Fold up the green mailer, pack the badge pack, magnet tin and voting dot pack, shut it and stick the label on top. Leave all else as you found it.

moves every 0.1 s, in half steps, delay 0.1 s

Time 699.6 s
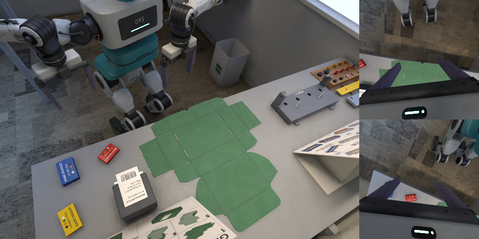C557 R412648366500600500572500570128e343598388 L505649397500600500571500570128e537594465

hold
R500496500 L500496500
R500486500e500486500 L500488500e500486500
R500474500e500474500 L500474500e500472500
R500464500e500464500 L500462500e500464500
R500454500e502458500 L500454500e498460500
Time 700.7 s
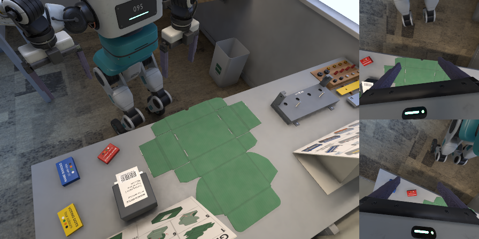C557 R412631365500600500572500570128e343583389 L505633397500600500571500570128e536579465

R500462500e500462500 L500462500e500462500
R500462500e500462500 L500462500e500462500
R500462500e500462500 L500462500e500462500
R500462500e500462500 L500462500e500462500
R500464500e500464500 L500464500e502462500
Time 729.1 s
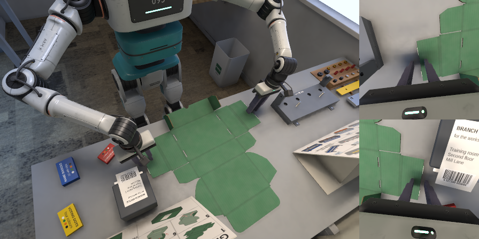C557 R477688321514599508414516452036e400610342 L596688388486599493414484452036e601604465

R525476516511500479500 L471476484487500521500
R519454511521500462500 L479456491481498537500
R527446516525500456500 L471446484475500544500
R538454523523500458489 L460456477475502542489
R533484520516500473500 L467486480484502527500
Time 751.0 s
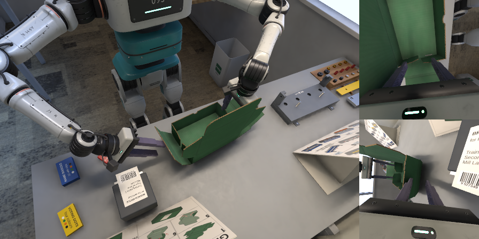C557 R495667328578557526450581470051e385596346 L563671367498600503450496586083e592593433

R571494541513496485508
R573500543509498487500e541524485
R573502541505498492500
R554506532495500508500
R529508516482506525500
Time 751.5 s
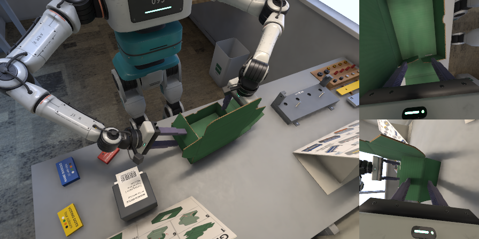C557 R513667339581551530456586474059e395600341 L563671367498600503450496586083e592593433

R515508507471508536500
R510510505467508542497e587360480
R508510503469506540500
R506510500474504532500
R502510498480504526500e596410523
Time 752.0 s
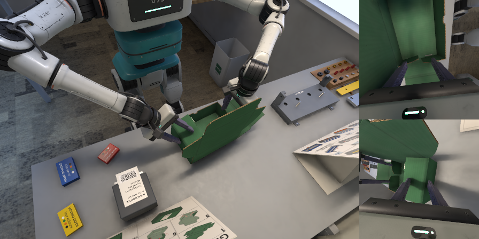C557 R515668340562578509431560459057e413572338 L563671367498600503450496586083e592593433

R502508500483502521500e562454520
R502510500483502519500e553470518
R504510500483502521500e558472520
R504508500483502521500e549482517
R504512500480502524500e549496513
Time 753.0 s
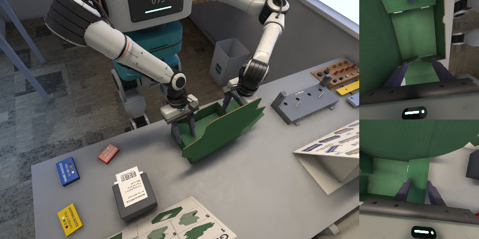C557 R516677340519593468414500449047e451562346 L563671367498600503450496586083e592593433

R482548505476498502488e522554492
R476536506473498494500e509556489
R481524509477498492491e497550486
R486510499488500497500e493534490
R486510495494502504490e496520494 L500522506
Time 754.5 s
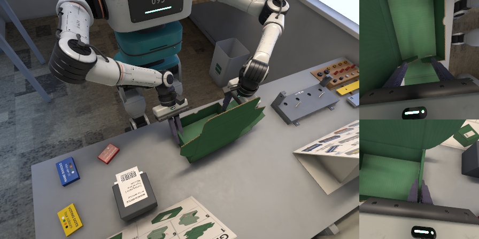C557 R510683341528583452413500450009e442581339 L563671366498600503450496587083e592594433

hold
L495480512500512502494
L487442517494530502474
L482436503484554501500
L479460491476578502460
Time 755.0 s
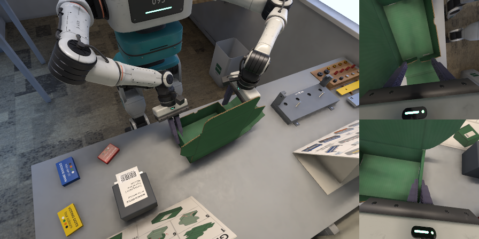C557 R510682341528583452414500449009e442581339 L561662368497600498472501596075e595589437

L479480485474588502463
L474484480472590504467
L461488465472590506500
L446492448472588506488e495512490
L431498433474582508500e481516461
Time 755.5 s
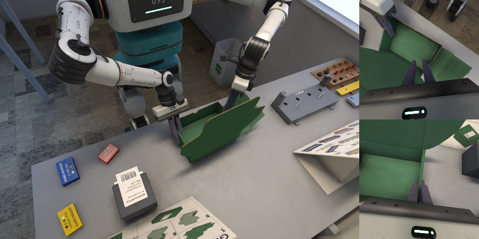C557 R510683341528583452414500449009e442581339 L551657360483596479551527581007e597591441

L422502423476572508493e470518442
L416510424482556507500
L413520426488540505500
L411528430494520500500
L413536438498506498500
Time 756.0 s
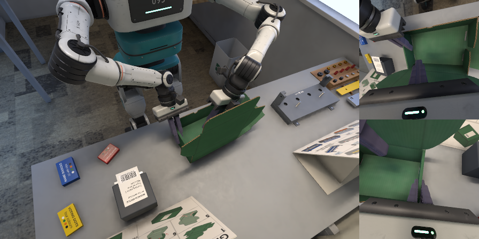C557 R510683341528583452414500449008e442581339 L531660342467592478579540546000e588596427

L426538451
L447534466
L473522482
hold
hold
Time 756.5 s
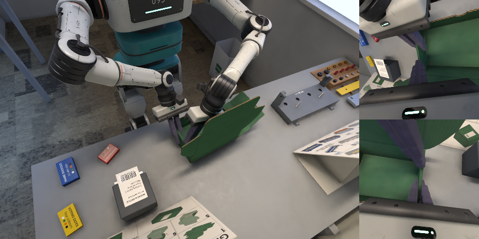C557 R510682341528583452414500449008e442581339 L516668332468592478580539545000e574600413

hold
hold
hold
R496510500502500502509 L500502500
L500510500
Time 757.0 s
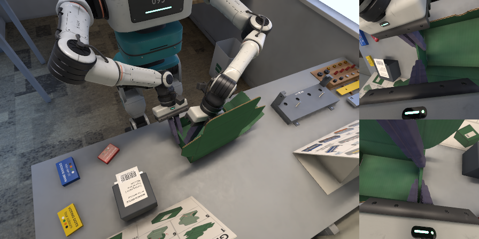C557 R510683341528583452414500449008e442581339 L516668333468592477580539545000e574600413

L500520500
L500524500
L500528500
L500534500
L502542500
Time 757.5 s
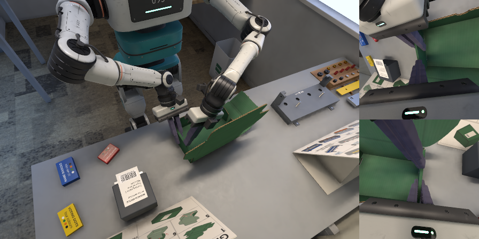C557 R510683341528583452414500449009e442581339 L516669333467591477580540545000e574601414

L502548500
L502550500
L502552500
hold
hold
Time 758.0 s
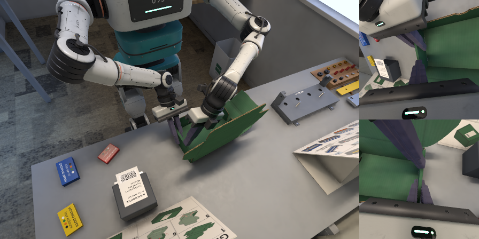C557 R510683341529583452414501449010e441582339 L516669332465591476579542544000e574602414

hold
L502552502
L502554502
R498506502
R498506502502500502509
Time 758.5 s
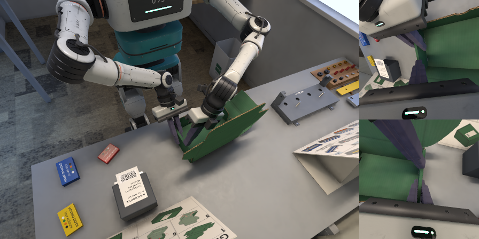C557 R510683341529583453414501449010e441582339 L516670332465591476579542544000e574602414

hold
hold
hold
hold
hold
R498506502500500504490 L523506516503494492510
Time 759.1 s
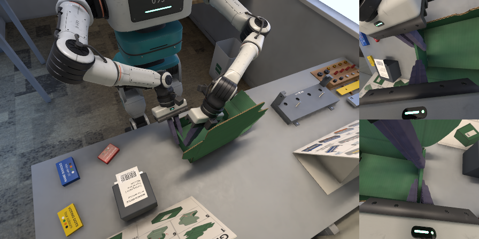C557 R510683341529583453414501449010e441582339 L516670332465591476579542544000e574602414

L547464535505488492512
L568434549504480494500
L583436568503472492520
L592452576506458494500
L594460578508440499504
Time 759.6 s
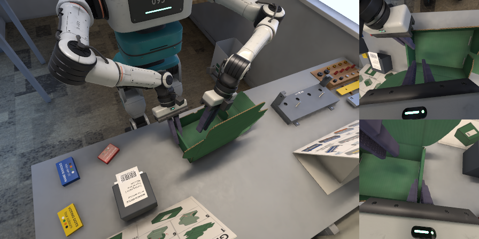C557 R510684341528584453414500449009e442582339 L532659345475593474572535560020e586595424

L587470574508418503500
L581480566509402507503e537476576
L575488561509394509500e526480562
L570490555507394512500e520486553
L566496553507394516500e516494549
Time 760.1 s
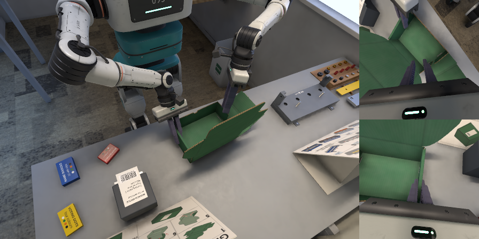C557 R510684341528584453414500449009e442582339 L556652365497595468490532594027e600587449

L566498549508394522500e513498545
L563502542506396530500
L559506538503398538497
L559508534501400542500
L556510530499402544500
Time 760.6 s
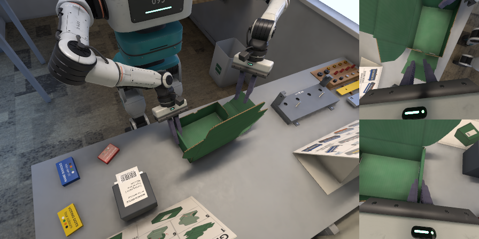C557 R510684341528584453414500449009e442582339 L573652376497596472409510541027e603589465

L554510528497402544495
L556512528495404546496
L563520534496410552500
L569528537494422557500
L567544539488456559500
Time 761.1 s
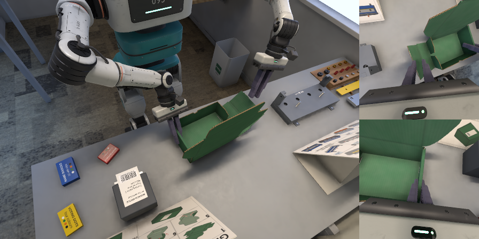C557 R510684341528584453414500449009e442582339 L588656384483591462412468465020e603592482

L559556536480488558510
L517568507477500550500
L460574473479502540517e504538466
L433542459484504529500
L437494462490504523507
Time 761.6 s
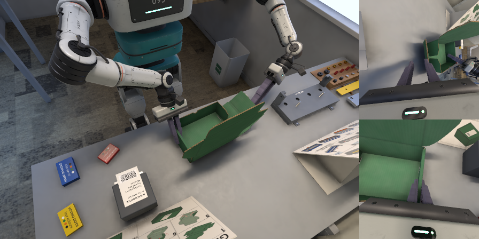C557 R510684341528584453414500449009e442582339 L591673386449567446441427464037e601598488

R500502500502500500500 L439472464491504521500
L437472462493504519508
L433482459493504517500
L431492457491504517507
L427498457493502515500
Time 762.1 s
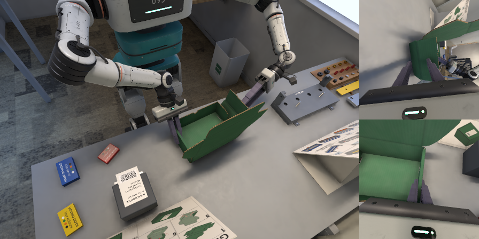C557 R510684341528584453414500449009e442582339 L572667374435551443456414473059e601605480

L427500457497502508500
L446504468505500490500
L473508484514496469500
L487508493519492457500
L490510497523492450500e512432467
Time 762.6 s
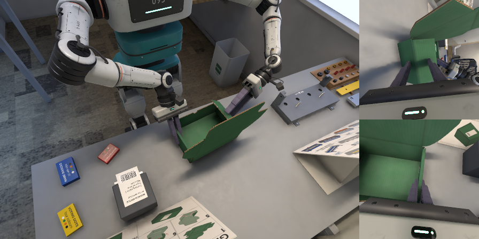C557 R510684341528584453414500449009e442582339 L560668367446564446444424466059e602601475

L492510497524492446497e508424443
L494512496524494442500
L496514496524494438500
L500520496524494438500
L502526496520494442496
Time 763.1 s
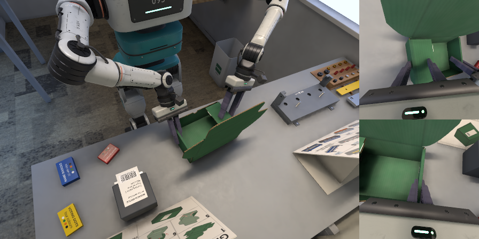C557 R510684341528584453414500449009e442582339 L558671366492592461417472451056e601585453

L504532498517496453500e465490400
L504538500514498465493e468498422
L507542508504500472500e474510446
L503550516494500474490
L504548524486500477489
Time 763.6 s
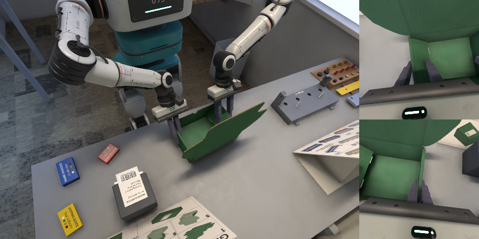C557 R509684341528584452414499449009e442581339 L559680367525591466414504448037e594586435

L502536524481502481489
L503520520485502485500
L503520520497500492490
L509518515506498496500
L511516515508498493490
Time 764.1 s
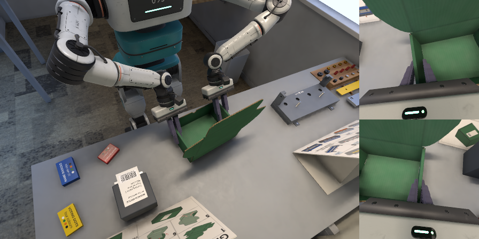C557 R509684341529584453415500447009e441581339 L560682370531583454414504449025e595591437

L513514515510498493490
L513512517509498491490
L511514513506498498490
L505516508500498506491
L502516506500500504493
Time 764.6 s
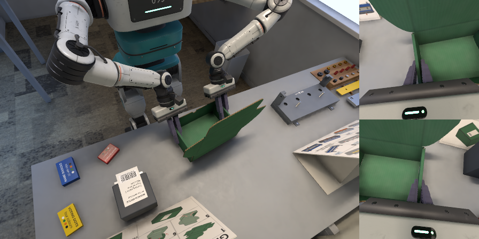C557 R510684342529584454415500447009e441581339 L561682371528583452414499448012e597591441

L500516506504500500494
L498516504504502500495
hold
R502500494500504500517 L496516504504504502497
hold
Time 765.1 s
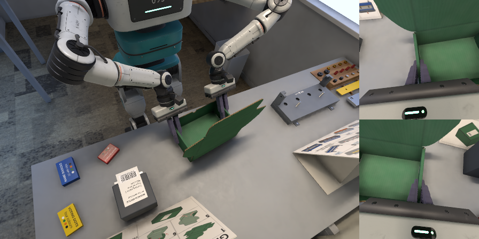C557 R510684342529584454415500447009e441581339 L562682371530583453415501447009e596591441

hold
hold
R502502498 L498516504
hold
R500500498
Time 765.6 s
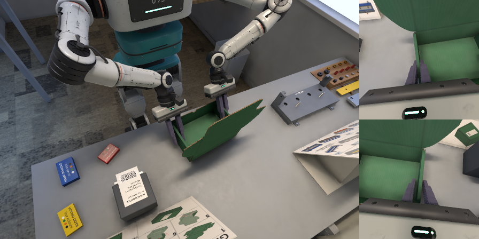C557 R510684341528584453414500449026e442582339 L561682371529583453415501448009e596591441

R494464506
R487416519500498500497e476438502
R489404519497474510500 Le502500502
R495420512494442523500
R502446506492418531500
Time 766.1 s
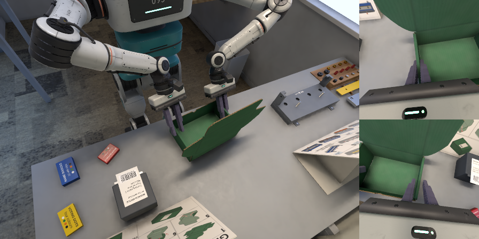C557 R508667345530584455422495437025e437570339 L561682371529583453415500448009e597591441

R506470500490408535497e473428522
R510484493488410533500e490438525
R510488495490416531497e506442530
R510488495490420527500e514448531
R512488495490422523497
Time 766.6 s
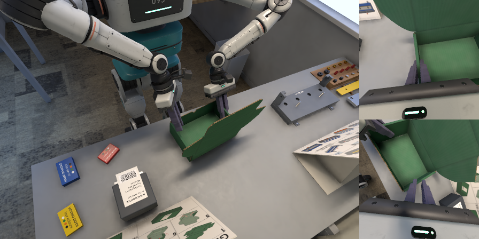C557 R510660344533591476504473404017e433548347 L561682371529583453415500448009e596591440

R514492497490424523500e496502498
R520494499487418519497e476548470
R524494500485408515500e463580455
R528496500485404511497e471576462
R534498502484402505500
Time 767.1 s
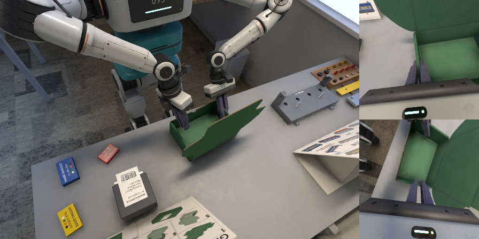C557 R515657344531594489570469435005e429556343 L561682371529583453415501448009e596591440

R542498505486402501497
R545498507486402499500
R557500512488406497500
R578502523489412493500
R597506533493426490500
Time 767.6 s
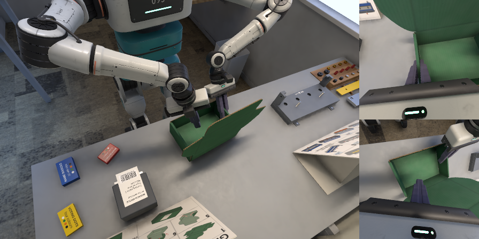C557 R528657347534594507592466518000e432570338 L561682371529583453415501448009e596591440

R607512542499448488500
R608522548501468490500e596540529
R604532553500486496500
R594538551496496500500
R573540543
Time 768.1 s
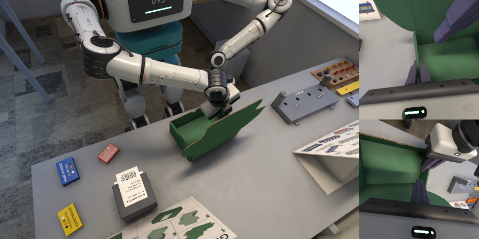C557 R558663361534592519578461549000e462584348 L561682371529583453415500448009e596591440

R548536527
R523530508
R506524500
R500522498
R500528498
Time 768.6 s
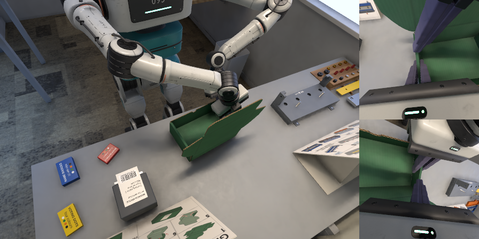C557 R565669365535592518578461549000e469589352 L561682371529583453415500448009e596591441

R500536498
R500544498 L498516504502502504509
R500550496
R498552496
R498552496
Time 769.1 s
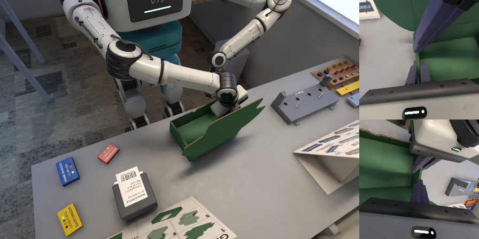C557 R565670365536591520577459549000e468590352 L561682371528583452415499448009e597591441

hold
hold
hold
L498510502504500500500
hold
hold
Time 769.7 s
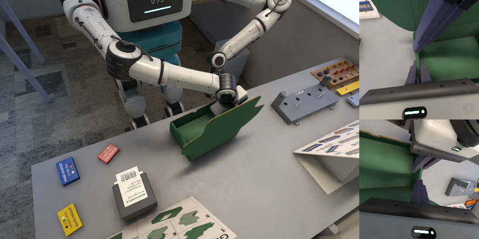C557 R565670365536591520577459549000e468590352 L561683371529583453415500448009e597591441

L498510502502502502517
hold
hold
hold
hold
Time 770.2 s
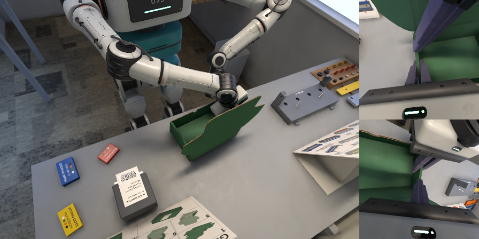C557 R565670365536591520577458549000e468590352 L561683372528584453414499449015e597591442

hold
R491544493494500506507 L506500500502498500503
R477506484494504506500 L501462510508498503500e504464506
R458462475492510507523 L495418520513500507500
R431438465490516507500 L498394530521510507500
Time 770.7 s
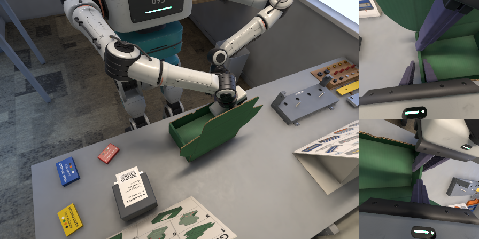C557 R562669363535592519579461547000e467589351 L561678373526586456414500448029e597589442

R403442457491520509540 L505392542526526504503e512414561
R390462454493524511500e416426468 L518406553530548498500
R390472452493524511521 L527422564532568494500
R392480454495524510500 L531432574533578492500
R391490456499526510500 L531436576533582492500
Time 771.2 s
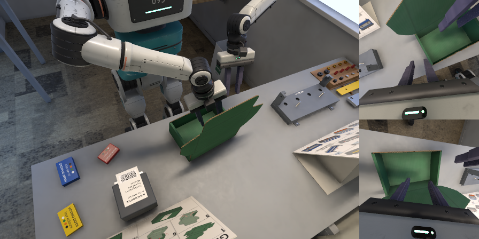C557 R536656352531595504589470533063e447570342 L564652387513595471401510488032e601570461

R386502454505528510523 L529442568531576492503
R382512452509530507500e403492489 L526450558528566492500
R378518453509532507522e397496495 L519466541520546495500
R378518455511534507500e396502501 L509486519510520497500
R378518455510534505509e396508507
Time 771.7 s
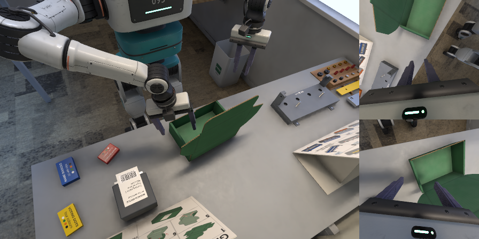C557 R504658339525597501597475505106e420565339 L571639402507599487412512546035e601567477

R379516457510534505500e395518514
R379514461513536507503e393526522
R379512461513536507500e398542527
R377510461511536507500
R375510461511536507500
